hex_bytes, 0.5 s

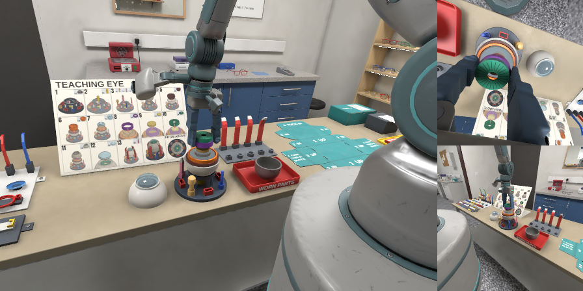R -46 320 641, -7 100 -3, -91 -8 -40, 58. Base. Camera 481, 4 46 89, 100 -8 0

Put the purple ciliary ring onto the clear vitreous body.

8097FC80A800800800749800800800
